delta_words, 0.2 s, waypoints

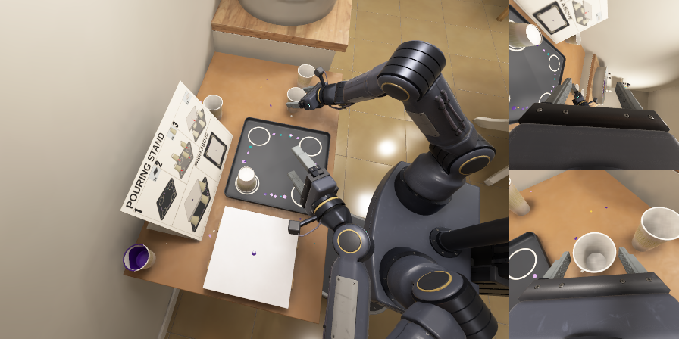R 186 764 667, -56 67 50, 67 0 75, 92. L 110 541 262, -41 24 88, -3 -97 25, 84. Base. Camera 838, 2 91 41, 100 -2 0

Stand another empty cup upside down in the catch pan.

R left 9 down 17 away 9 tipaway 0 L right 0 B500500500
